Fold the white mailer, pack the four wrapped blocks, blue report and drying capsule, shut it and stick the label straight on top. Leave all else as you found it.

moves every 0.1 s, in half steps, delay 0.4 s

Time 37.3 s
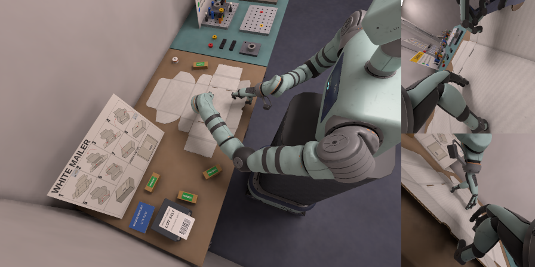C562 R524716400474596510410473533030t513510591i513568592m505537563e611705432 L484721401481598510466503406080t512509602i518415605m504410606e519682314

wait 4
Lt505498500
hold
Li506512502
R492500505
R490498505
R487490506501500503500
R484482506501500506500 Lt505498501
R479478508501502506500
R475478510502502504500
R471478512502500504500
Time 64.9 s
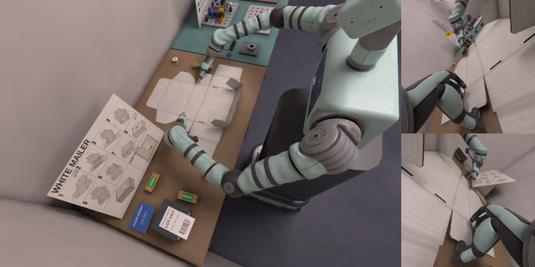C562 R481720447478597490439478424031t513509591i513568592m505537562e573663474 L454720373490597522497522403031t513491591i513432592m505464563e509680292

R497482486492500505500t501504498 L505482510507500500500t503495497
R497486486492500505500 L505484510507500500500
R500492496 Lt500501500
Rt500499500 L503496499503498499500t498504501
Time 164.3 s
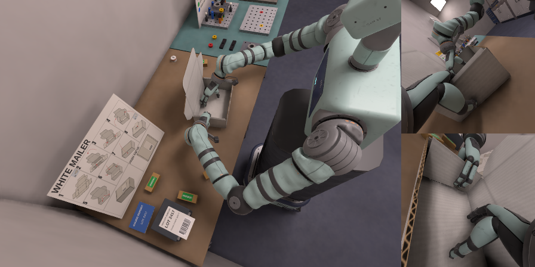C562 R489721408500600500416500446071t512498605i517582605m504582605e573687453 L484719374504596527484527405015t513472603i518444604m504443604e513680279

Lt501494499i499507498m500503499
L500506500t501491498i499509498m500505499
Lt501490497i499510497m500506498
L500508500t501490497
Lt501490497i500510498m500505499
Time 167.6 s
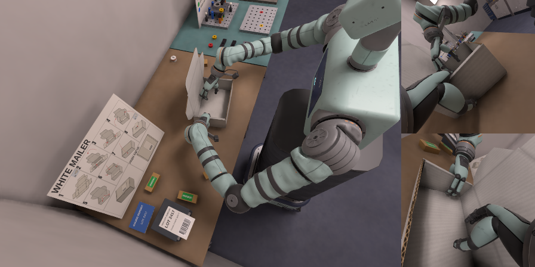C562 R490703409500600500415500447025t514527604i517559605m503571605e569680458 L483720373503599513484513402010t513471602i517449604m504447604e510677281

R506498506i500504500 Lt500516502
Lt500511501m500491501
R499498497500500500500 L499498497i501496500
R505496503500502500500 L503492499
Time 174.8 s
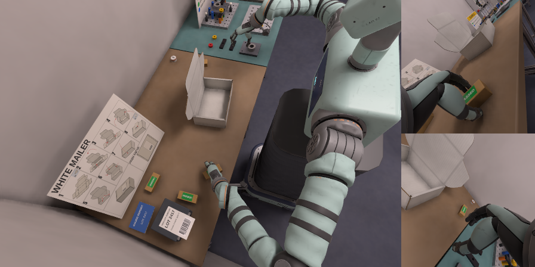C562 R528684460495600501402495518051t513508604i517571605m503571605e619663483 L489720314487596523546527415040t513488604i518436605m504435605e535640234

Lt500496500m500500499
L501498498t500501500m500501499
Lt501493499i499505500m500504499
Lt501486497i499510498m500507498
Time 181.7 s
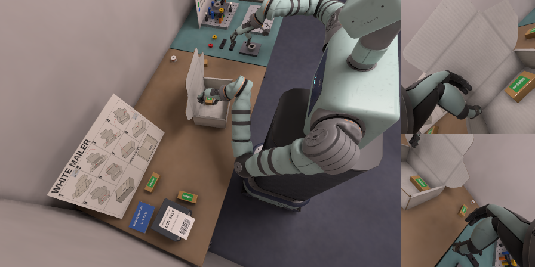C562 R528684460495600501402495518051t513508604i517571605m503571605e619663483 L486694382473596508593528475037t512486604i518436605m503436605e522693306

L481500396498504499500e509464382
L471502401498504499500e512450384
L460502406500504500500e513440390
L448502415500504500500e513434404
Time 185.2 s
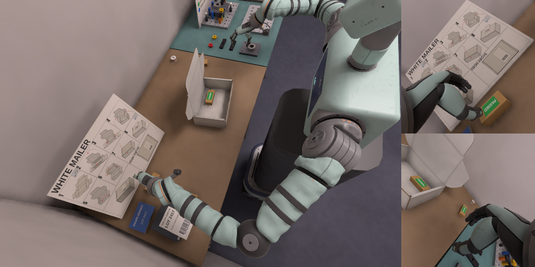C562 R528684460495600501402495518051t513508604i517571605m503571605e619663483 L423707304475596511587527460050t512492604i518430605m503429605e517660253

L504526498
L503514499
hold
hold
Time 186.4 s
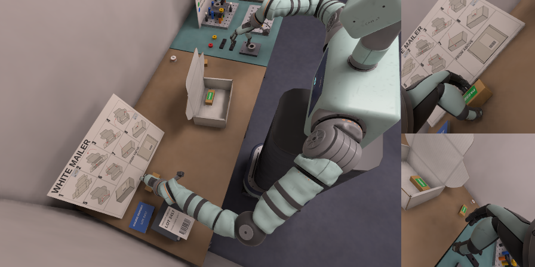C562 R528684460495600501402495518051t513508604i517571605m503571605e619663483 L423720305476596511588527460041t513488604i518435605m503433605e517667257

Li500499500m500504500
Lt500502500i500499500m500504500
Lt500497500i500503500m500501500
Lt501489498i499508499m500503499
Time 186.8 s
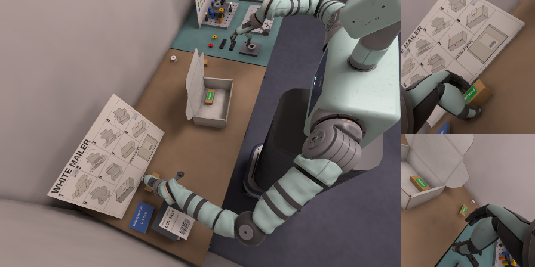C562 R528684460495600501402495518051t513508604i517571605m503571605e619663483 L423720305475596511588527460033t513484604i518438605m503439605e517667257

Lt501481496i499513497m500505498
Lt502480495i499513497m500506498
Lt502480495i500513497m500507498
Li500513497
hold
Lt501480495
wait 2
L501496498
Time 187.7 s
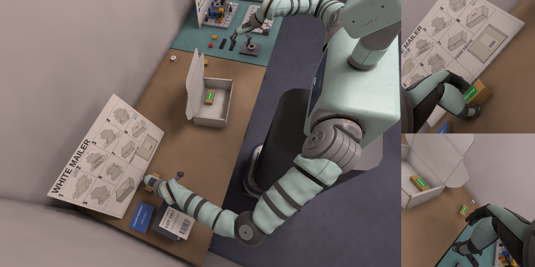C562 R528684460495600501402495518051t513508604i517571605m503571605e619663483 L423720305475596511588527460030t513482604i518440605m503440605e517667257

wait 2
L501472498
L504446500
L519428512502498501500
L538420522
L565436536500496500500
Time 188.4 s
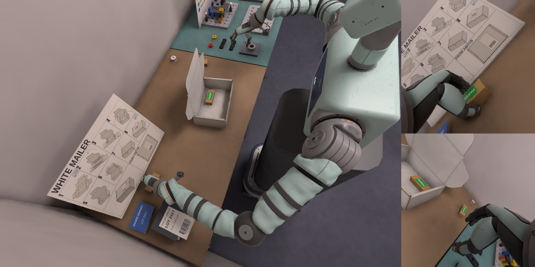C562 R528684460495600501402495518051t513508604i517571605m503571605e619663483 L423720305476596511588527460030t513483604i518440605m503440605e517666256

L583462548500496500500
L590476552500496500500
L591480555500494500500
L591480555500494500500
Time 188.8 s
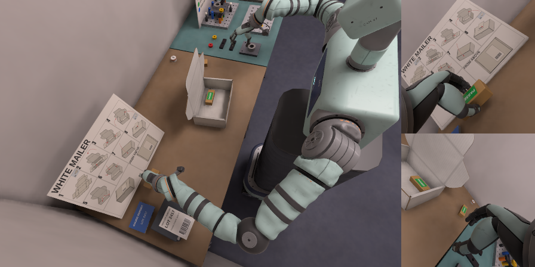C562 R528684460495600501402495518051t513508604i517571605m503571605e620663483 L428705308475596511588527462030t512483604i518441605m503440605e520662250

L591480555500496500500
L592480554500496500500
L591480555501496498500
L588482559501496498500
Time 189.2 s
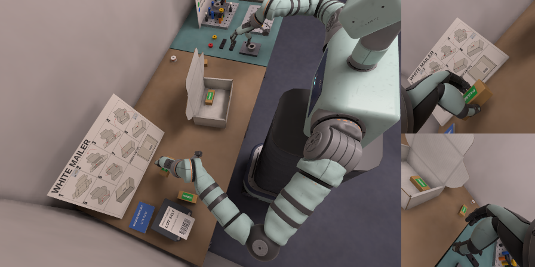C562 R528684460495600501402495518051t513508604i517571605m503571605e619663483 L448701320474596509590528465030t512483604i518441605m503440605e526667249

L584482565500494500500
L572484577500494500500
L558486587501494498500
L541488595499494497500e479554615
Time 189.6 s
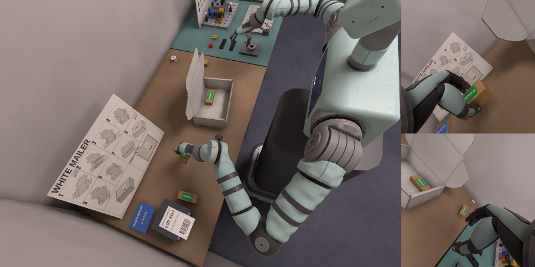C562 R528684460495600501402495518051t513508604i517571605m503571605e619663483 L467697332474596509591528469030t512483604i518441605m503440605e528676254

L528490601498496499500e480540620
L516494602500496500500e486528619
L508494602500496500500e488514616
L504494602500496500500e490502610
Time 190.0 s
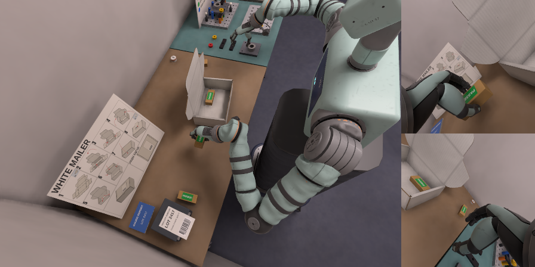C562 R528684460495600501402495518051t513508604i517571605m503571605e619663483 L481695352474596507593527474030t512483604i518441605m503440605e525689275

L503498599502496501500e492492599
L504514588502496501500e491488577
L503534570502496501500e493490552
L501558539t503479495e498496515
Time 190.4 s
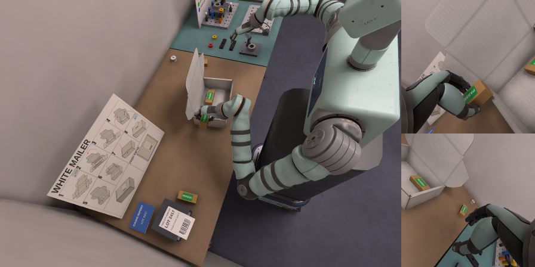C562 R528684461495600501402495518051t513508604i517571605m503571605e619663483 L483695375474596505594527477030t512483604i518441605m503440605e522693301

L501572510e500502486
L500570496e500502478
L502560494e499502483
L502542494
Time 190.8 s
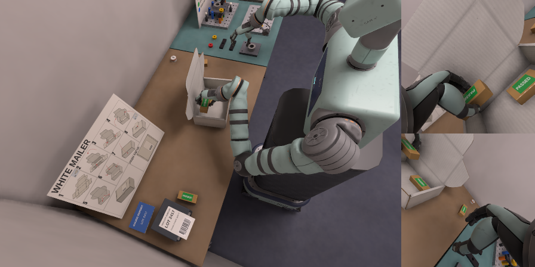C562 R528684461495600501402495518051t513508604i517571605m503571605e619663483 L483703391473596504594528480030t512483604i518441605m503440605e521691313

L502526497
L501510498
hold
hold
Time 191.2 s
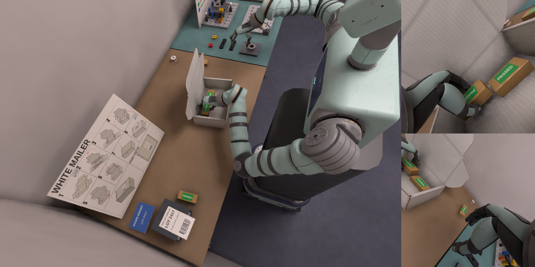C562 R528684460495600501402495518051t513508604i517571605m503571605e619663483 L483716391473596505594528480030t513483605i518441605m503440605e521692310

hold
hold
L502496497
hold
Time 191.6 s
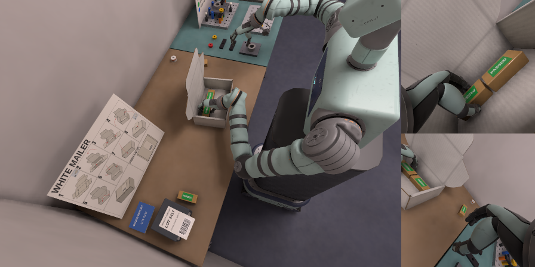C562 R528684461495600501402495518051t513508604i517571605m503571605e619663483 L483719391473596505594528480030t513483605i518441605m503440605e522692309

L500496496
hold
L502496497
L502496497
L502498497t500489498i500506499m500503499
Lt500501500i500501500m500501500
Li500499500m500499500
Lt500502500i500499500m500499500
Lt500502500i500498500m500498500
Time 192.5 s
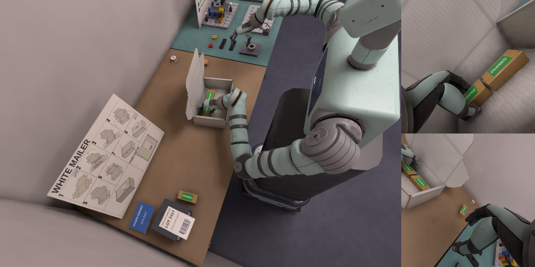C562 R528684461495600501402495518051t513508604i517571605m503571605e619663483 L483719391473596505594528480030t513483605i518441605m503440605e522692309

Lt500503500i500498500m500498500
Lt500503500m500498500
Lt500503500
Lt500503500
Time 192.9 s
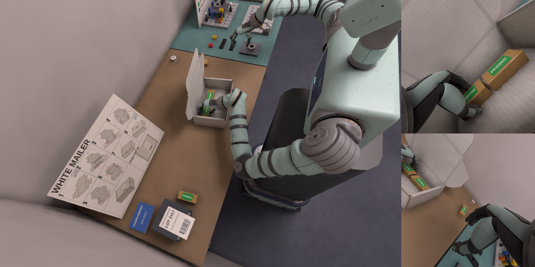C562 R528684461495600501402495518051t513508604i517571605m503571605e619663483 L483719391473596505594528480036t514485605i518437606m503437605e522692309

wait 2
L501474498m500501500
L501446498t500503500
L499420497t500499500e495492516
L502406494500502500500m500499500e491490518
L502414471498512499500t499497500e486492491
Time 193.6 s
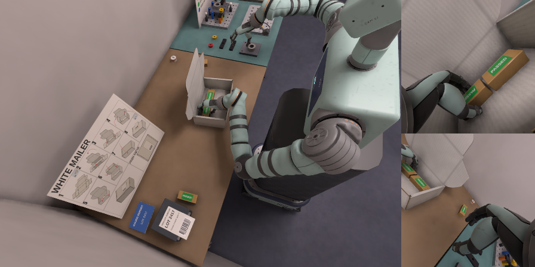C562 R528684461495600501402495518051t513508604i517571605m503571605e619663483 L483717391473596505594528480039t513488604i518436606m503436605e522692309

L499434445495522497500e481492455
L498462425493528496500e478486419
L498486413492532495500t500499500e478478393
L499498412492536495500
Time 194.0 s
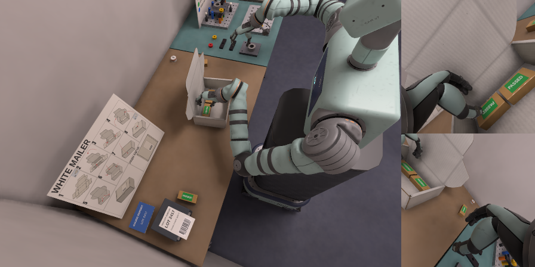C562 R528684461495600500402495518051t513508604i517571605m503571605e619663483 L483697387474596506593526473038t513487605i518436606m503436605e520691310

L500498415492536495500
L500498415492536495500
L498500413492536495500
L495500414492534495500
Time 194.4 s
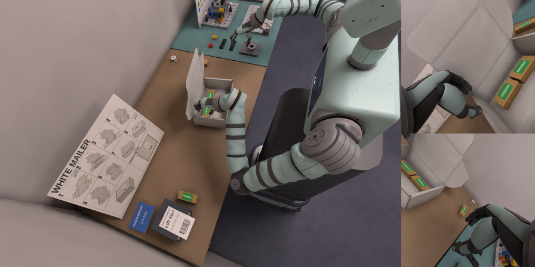C562 R528684460495600501402495518051t513508604i517571605m503571605e619663483 L483695371478597507585522452037t513486605i518436606m503436605e516686288

L493500415493534493500
L487500416493536493500
L482502417492536495500
L478502419492536495500
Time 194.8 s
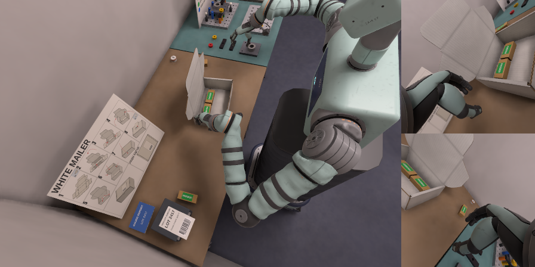C562 R528684460495600501402495518051t513508604i517571605m503571605e620663483 L483695353483598505570516430037t513486605i518436606m503436605e518675263

L475502420492534495500
L469502421492534495500
L467502422492534495500e511462479
L466502424492536495500e506482490
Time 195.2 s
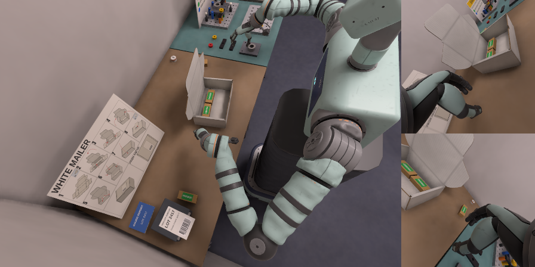C562 R528684460495600501402495518051t513508604i517571605m503571605e619663483 L480696335489599503548508413037t513486605i518436606m503436605e524659246

L466502424492536495500
L466502424492536495500
L466504426492536495500
L466504426492536495500
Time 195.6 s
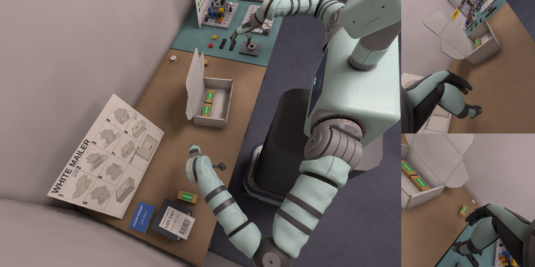C562 R528684460495600501402495518051t513508604i517571605m503571605e619663483 L471697315494600499520500402037t513486605i518436606m503436605e527650240

L468504427490534496500
L470502431490532496500
L475502442490528496500
L486500465494518498500
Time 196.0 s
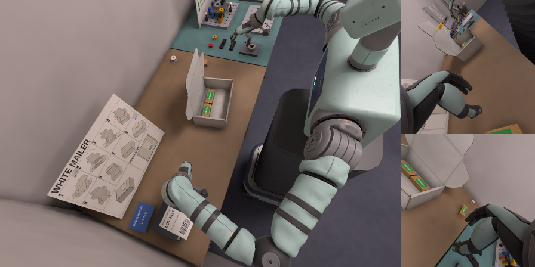C562 R528684460495600501402495518051t513508604i517571605m503571605e619663483 L464698300497600496496496400037t513486605i518436606m503436605e524649242

hold
hold
hold
hold
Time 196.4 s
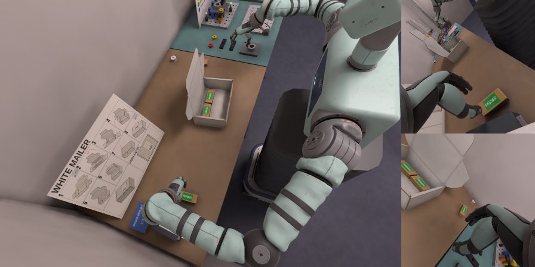C562 R528684460495600501402495518051t513508604i517571605m503571605e619663483 L459698288498600492476492403037t513486605i518436606m503436605e520649246

hold
L503500502
hold
hold
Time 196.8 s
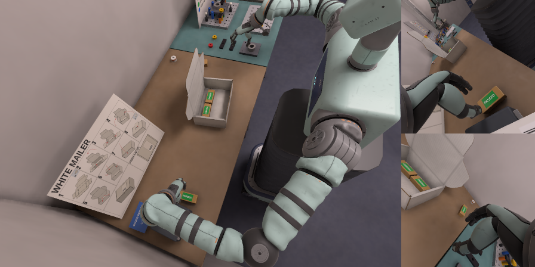C562 R528684460495600501402495518051t513508604i517571605m503571605e620663483 L459698288497600492476491403037t513486605i518436606m503436605e520649246

hold
L512516500498504499500t500502500i500497500m500498500
L519536500497508501500
L516546501
L510548499497502501500
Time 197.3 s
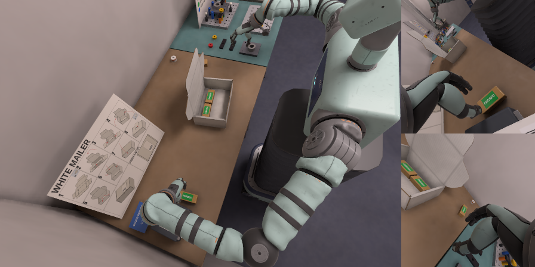C562 R528684460495600501402495518051t513508604i517571605m503571605e619663483 L459699288498600491476491403037t513486605i518436606m503436605e520649246

L504546500t500501500
L502544501500500500500
L503540499
L503532499
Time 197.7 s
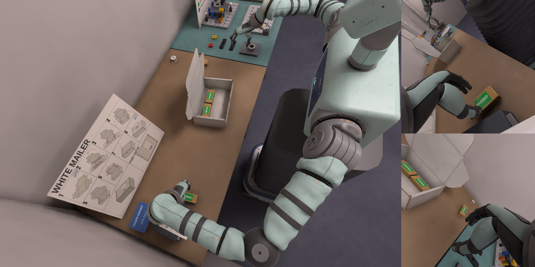C562 R528684460495600501402495518051t513508604i517571605m503571605e619663483 L462709288497599490472489404041t513487604i518434606m503434605e521654246

L502516501
hold
hold
hold
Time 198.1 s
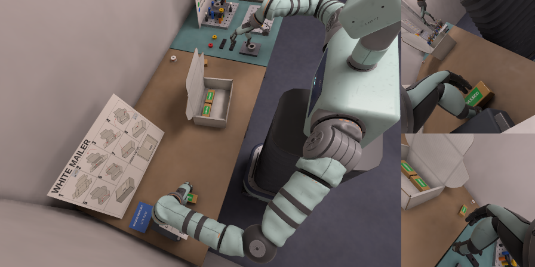C562 R528684460495600501402495518051t513508604i517571605m503571605e619663483 L462719288498599490472490404041t513488604i518434606m503434605e521660248

hold
L501496498
hold
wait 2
Lt500495500i500505500m501505500
